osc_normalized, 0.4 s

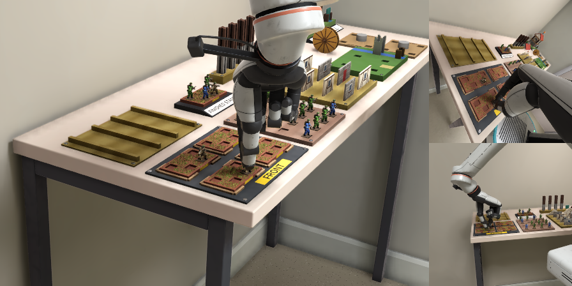R 577 246 41, 0 0 -100, 25 -97 0, 0, tips 21 53 176, 23 75 178, 9 62 97, -14 58 86, -30 57 78. Camera 427 1264 501, 18 -90 -40, -98 -22 5

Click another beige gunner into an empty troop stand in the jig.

[-0.005, -0.002, -0.025, 0.000, 0.000, 0.000, 1.00, 0.005, 0.000, 0.008, 0.000, 0.000, 0.000, 0.000, 0.000, 0.000, 0.000, 0.000, 0.000, 0.004, 0.000, -0.008]
